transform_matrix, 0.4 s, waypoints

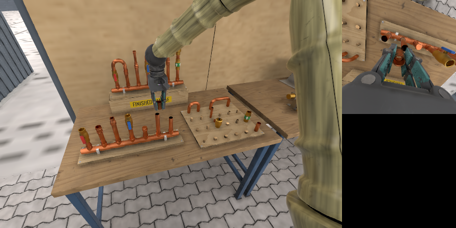R 766 -118 232, 0 -1 -100, -3 100 -1, 23. Base. Head -14 37. Camera 134 -21 650, 78 -19 -60, -24 -97 0
matrix: -1.000 -0.030 0.004 0.766 -0.030 1.000 -0.007 -0.118 -0.004 -0.007 -1.000 0.232; gripper: 0.023
base: 0.000 0.000 0.000
head: -0.243 0.644

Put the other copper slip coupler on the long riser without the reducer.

matrix: -1.000 -0.030 0.003 0.765 -0.030 1.000 -0.002 -0.107 -0.003 -0.002 -1.000 0.230; gripper: 0.000
head: -0.242 0.645
